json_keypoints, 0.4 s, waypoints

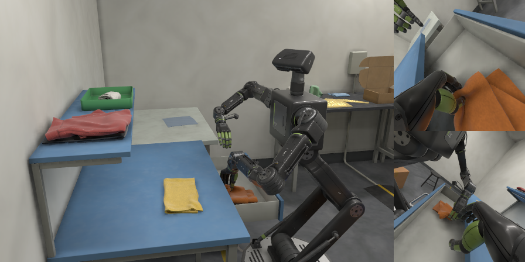R 300 -242 882, -1 35 -94, 1 94 35, 56, tips 15 11 124, 21 83 125, 4 83 125, -13 83 121, -28 86 109. L 332 -27 730, 12 9 -99, -1 100 9, 7, tips 17 -39 123, 21 -62 125, 4 -61 125, -13 -57 121, -27 -58 109. Base. Camera 725 1529 1574, -13 -94 -31, -99 15 -1
{"right": {"points": [300.6, -283.6, 994.1, 299.4, -277.6, 868.3, 300.2, -206.0, 894.9], "thumb": [14.8, 11.1, 124.3], "index": [21.1, 82.6, 125.3], "middle": [4.1, 82.5, 125.1], "ring": [-12.6, 83.1, 121.4], "little": [-28.0, 85.6, 109.0]}, "left": {"points": [317.2, -38.1, 848.8, 331.4, -13.9, 731.3, 331.8, -41.0, 728.9], "thumb": [17.1, -39.3, 122.8], "index": [21.2, -62.1, 125.3], "middle": [3.5, -61.0, 125.0], "ring": [-12.8, -56.6, 121.3], "little": [-27.2, -58.4, 109.5]}, "base": [0.0, 0.0, 0.000]}

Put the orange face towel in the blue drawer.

{"right": {"points": [300.6, -283.6, 994.1, 299.5, -277.7, 868.3, 300.3, -206.0, 894.9], "thumb": [15.0, 11.5, 124.3], "index": [21.1, 82.7, 125.3], "middle": [4.2, 82.1, 125.2], "ring": [-12.5, 83.3, 121.4], "little": [-27.9, 85.1, 109.0]}, "left": {"points": [316.1, -37.5, 871.7, 329.2, -7.4, 755.8, 328.9, -27.2, 752.4], "thumb": [16.9, -49.1, 119.5], "index": [20.8, -53.4, 122.4], "middle": [3.7, -57.6, 123.8], "ring": [-12.8, -56.1, 121.1], "little": [-27.1, -58.7, 109.5]}, "base": [-0.1, 0.0, 0.000]}
